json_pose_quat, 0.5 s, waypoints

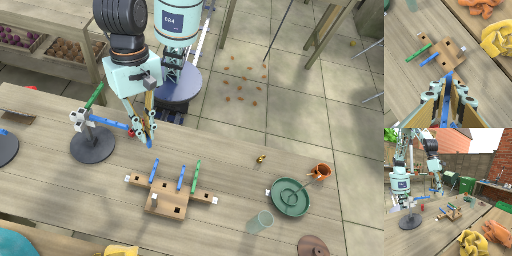R 1024 131 1053, 25 20 -95, 69 -72 3, 11. Base. Camera 1386 271 1679, -56 -1 -83, -20 97 12
{"arm": {"position": [1.024, 0.131, 1.053], "rotation": [0.044, -0.915, -0.372, -0.154], "gripper": 0.011}, "base": [0.000, 0.000, 0.000]}

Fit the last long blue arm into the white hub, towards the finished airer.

{"arm": {"position": [0.989, -0.064, 1.097], "rotation": [0.067, -0.765, -0.629, -0.121], "gripper": 0.000}}
